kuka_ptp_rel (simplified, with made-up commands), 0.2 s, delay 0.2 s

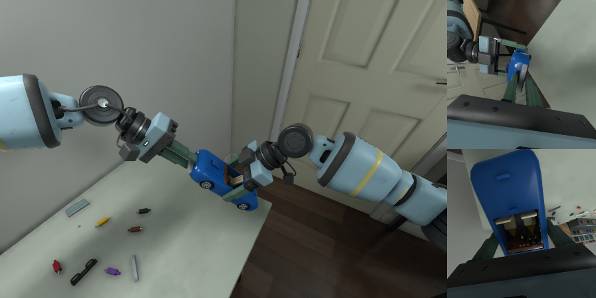R joints 84 31 -68 94 94 -60 141, 510 -11 150, 0 71 -70, -100 0 -1, 90. L joints 123 44 -109 100 -49 44 37, 509 86 232, 2 -71 -71, 1 71 -71, 18. Torso joints 453. Base. Head 0 42. Camera 169 0 575, 74 0 -67, 0 -100 0

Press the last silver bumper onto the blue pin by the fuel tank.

R: GRIP(80.4)
L: PTP_REL {A1 0.54, A2 0.97, A3 0.31, A4 0.32, A5 0.30, A6 0.97, A7 -0.16}
